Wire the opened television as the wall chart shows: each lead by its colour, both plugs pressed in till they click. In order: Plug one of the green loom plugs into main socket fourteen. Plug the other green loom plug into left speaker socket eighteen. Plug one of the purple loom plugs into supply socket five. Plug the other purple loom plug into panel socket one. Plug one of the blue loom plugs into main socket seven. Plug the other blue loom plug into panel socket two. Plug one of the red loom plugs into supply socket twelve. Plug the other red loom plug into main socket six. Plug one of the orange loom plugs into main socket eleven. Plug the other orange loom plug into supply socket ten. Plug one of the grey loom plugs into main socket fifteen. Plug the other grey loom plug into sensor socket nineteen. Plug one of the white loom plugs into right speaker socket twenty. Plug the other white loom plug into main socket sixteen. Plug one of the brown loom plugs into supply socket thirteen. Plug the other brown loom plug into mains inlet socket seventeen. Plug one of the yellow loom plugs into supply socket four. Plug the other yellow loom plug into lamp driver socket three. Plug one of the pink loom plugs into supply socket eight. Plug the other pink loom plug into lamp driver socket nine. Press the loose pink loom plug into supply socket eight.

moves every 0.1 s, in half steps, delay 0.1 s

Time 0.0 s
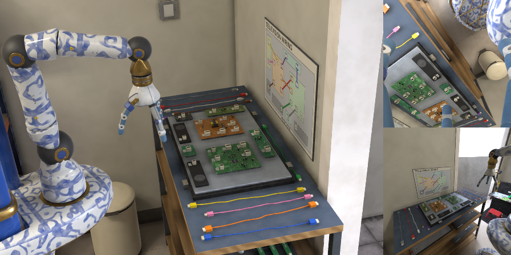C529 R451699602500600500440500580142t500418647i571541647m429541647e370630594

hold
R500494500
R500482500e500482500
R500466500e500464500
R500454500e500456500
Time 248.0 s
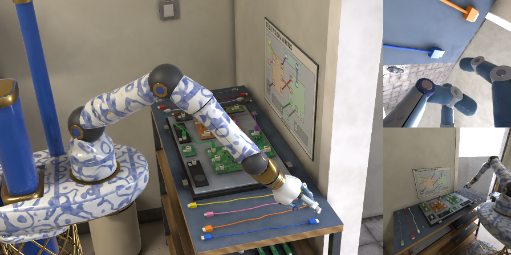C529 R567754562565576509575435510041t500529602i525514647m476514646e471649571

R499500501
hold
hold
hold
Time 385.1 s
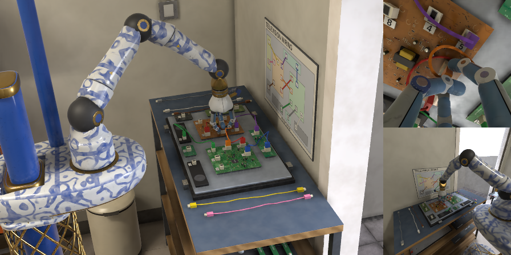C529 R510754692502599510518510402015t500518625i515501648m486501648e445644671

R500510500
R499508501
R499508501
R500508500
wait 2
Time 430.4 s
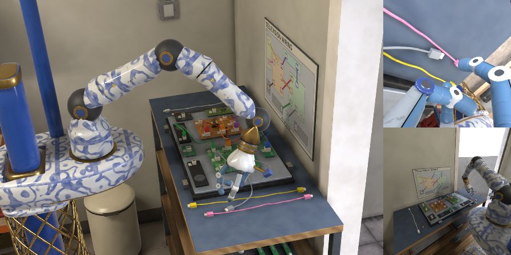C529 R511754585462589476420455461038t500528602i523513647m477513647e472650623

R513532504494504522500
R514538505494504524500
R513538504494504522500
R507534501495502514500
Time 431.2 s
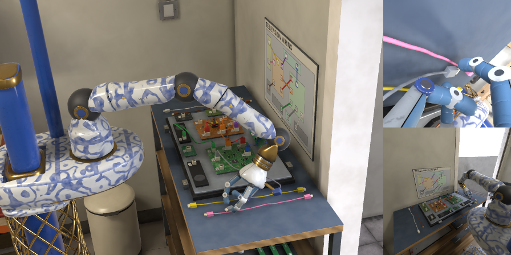C529 R514766586442577473431436466038t500528602i523513647m477513647e482678623

R500500500
hold
hold
Ri491495500m509495500
Ri492496501m508496501
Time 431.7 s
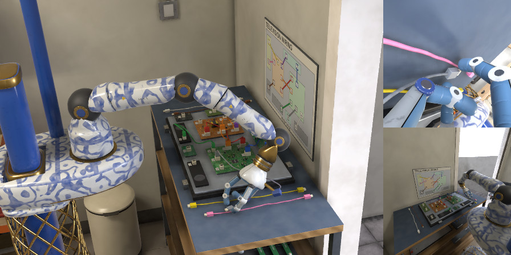C529 R514766586443577473431436466036t500528602i522512647m478512647e482678623

Ri492496501m508496501
Ri491495500m509495500
Ri490495499m509494499
Ri490494498m508494499
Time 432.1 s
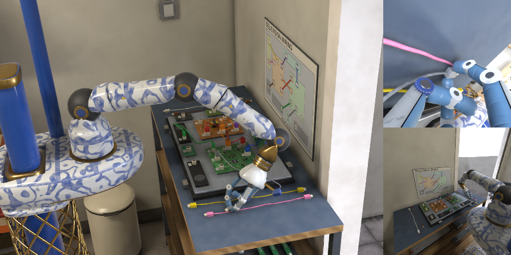C529 R514766586443577473431436466025t500528602i515508649m486508649e482678623

Ri488494497m510494498
Ri487493496m511493497
Ri487494495
hold
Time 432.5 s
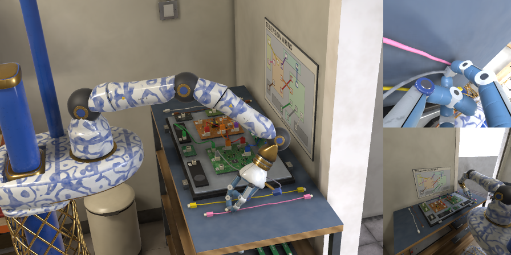C529 R514766586442577473431436466023t500528602i514507650m487507651e482678623

hold
R500492500
R500478500
R500468500i488498495m511498496
R500468500i489499496m512500496
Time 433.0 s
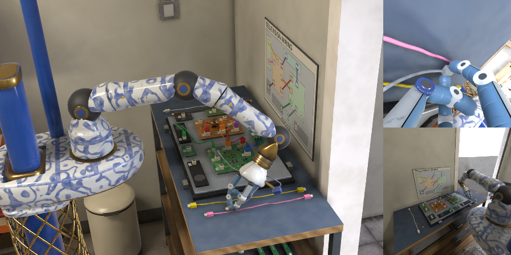C529 R514763586443577473431436466021t500528602i513504650m486503650e481676623

R500480500m512501496
hold
R500498500
hold
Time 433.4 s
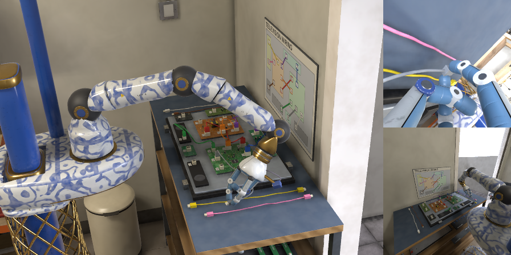C529 R514759586443577473431437466021t500528602i513504650m487504651e481673624

R499496501
R496488504506498500500
R493472510510496498500
R487448518518492498500
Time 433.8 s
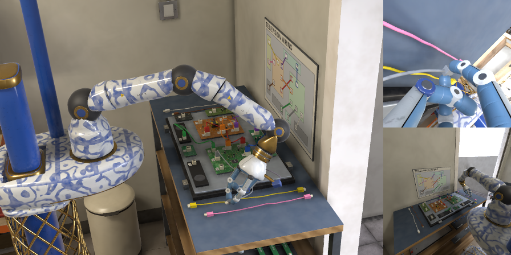C529 R513757587443578474431438463021t500528602i513504650m487504651e479668624

R483428528527488497500
R476414535537486496500
R472408542542482495500e445404480
R467420548545478492500e441412479
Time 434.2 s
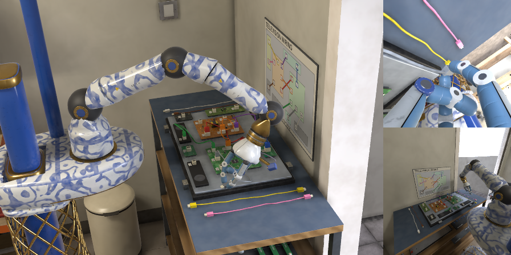C529 R509741594448584487434450444021t500528602i513504650m487504651e470648621

R463438555548478489500e440422480
R460460561550476486500e441434479
R459474565552474485500e442444477
R458480567553472484500
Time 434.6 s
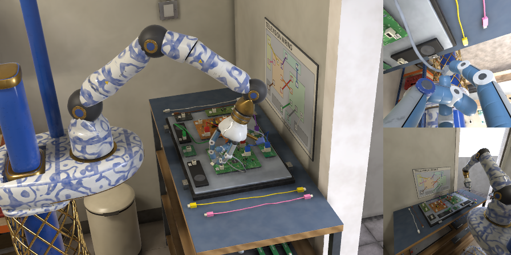C529 R502730606456590505442476422021t500528602i513505650m487504651e460636619

R456482568553472481500
R456484568551474477500
R455488570551474474500
R452494573548474471500
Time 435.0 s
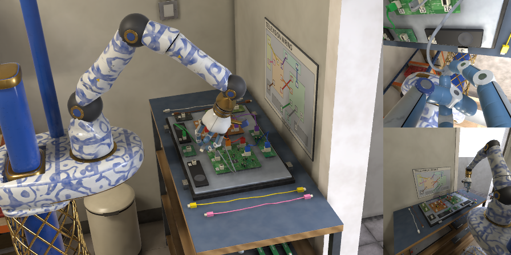C529 R492725623467588534463521410021t500528602i513505650m487504651e445624614

R450500579547474470500
R447508584547474467500
R447516584545476465500
R450524579538480470500
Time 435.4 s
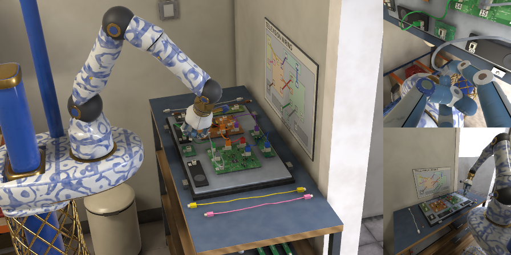C529 R482726639477581554486553416021t500528602i513505650m487504651e437620613

R456532568531486475500e502510472
R468542552523490481500
R478548536516494488500
R484548526510496493500
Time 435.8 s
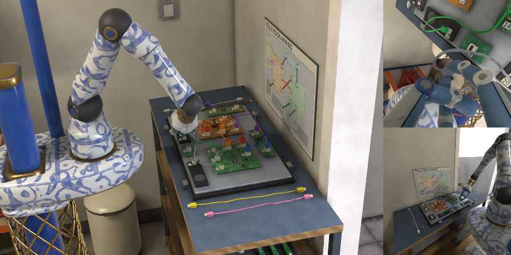C529 R472734655484569570509572431021t500528602i513505650m487504651e439623606

R489542517505498494500
R493530510
R496518507501500499500
R497508503
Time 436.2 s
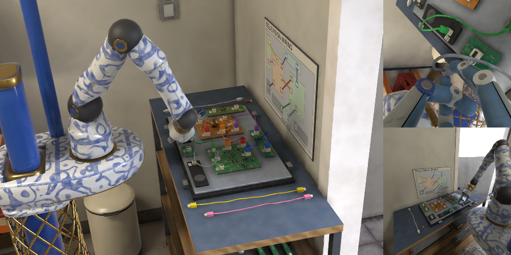C529 R470742659485567573513574434021t500528602i513505650m487504651e444628602

hold
hold
hold
R510500501500498500500
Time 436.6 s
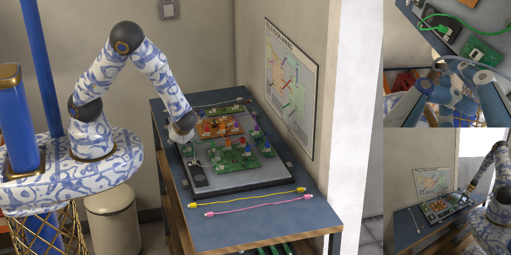C529 R470742659485567573513574434021t500528602i513505650m487504651e444628602

R521504500501494499500
R534508501503488500500
R545510501504486501500
R537512504503488500500
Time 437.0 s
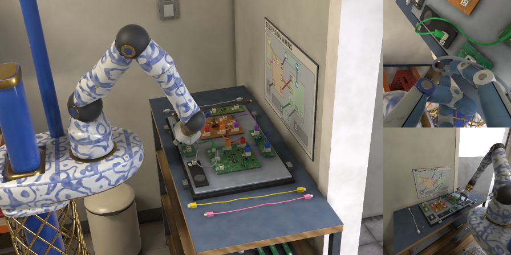C529 R476743659481566573517575437021t500528602i513505650m487504651e448630602

R523514505501492499500
R507512504501496499500
R499508501
hold
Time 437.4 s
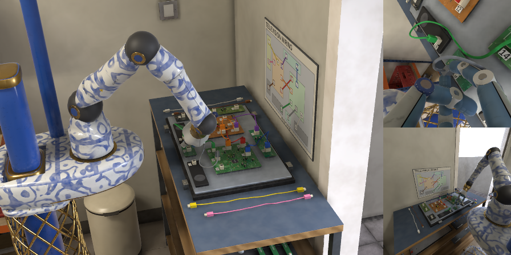C529 R480746660477565573521576439021t500528602i513505650m487504651e454636602

hold
hold
R499502501
R497506503
R496506504
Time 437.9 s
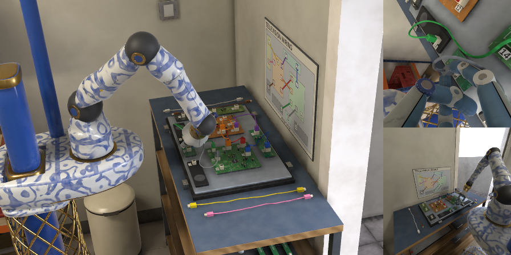C529 R479747660477565573521576439021t500528602i513505650m487504651e454636602

R496504502
R496504502
R496506502
hold
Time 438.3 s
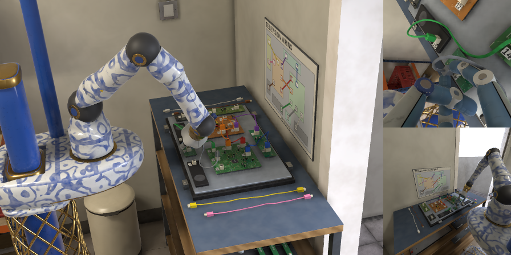C529 R479748661477565573521576439021t500528602i513505650m487504651e454637602

R500504500
R500506500
R500506500
hold
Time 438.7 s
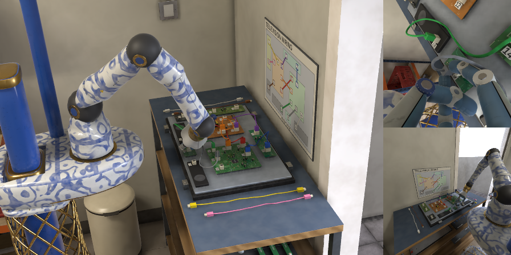C529 R478749661477565573521576439021t500528602i513503650m487503650e455637601

hold
R499502504493500499500
R499502504484502496500
R499502504474502493500
